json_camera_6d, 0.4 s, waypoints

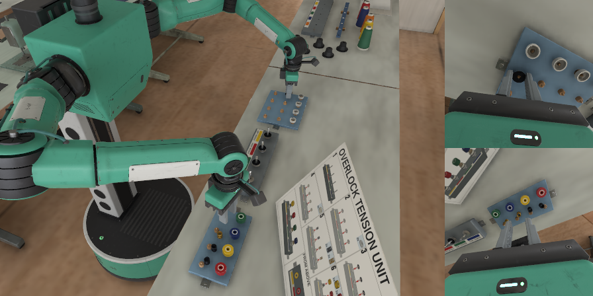R 14 162 815, 2 72 69, -58 57 -58, 27. L 281 -234 1398, 2 71 70, -10 70 -71, 25. Base. Camera 848, -2 -71 -70
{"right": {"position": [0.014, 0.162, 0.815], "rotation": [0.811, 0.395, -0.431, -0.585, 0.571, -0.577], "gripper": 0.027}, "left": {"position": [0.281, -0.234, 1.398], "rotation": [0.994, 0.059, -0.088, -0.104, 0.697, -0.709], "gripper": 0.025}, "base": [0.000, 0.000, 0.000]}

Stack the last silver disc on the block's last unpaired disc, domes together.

{"right": {"position": [0.014, 0.162, 0.815], "rotation": [0.811, 0.395, -0.431, -0.585, 0.571, -0.577], "gripper": 0.027}, "left": {"position": [0.281, -0.238, 1.394], "rotation": [0.995, 0.061, -0.085, -0.103, 0.697, -0.710], "gripper": 0.019}, "base": [0.000, 0.000, 0.000]}
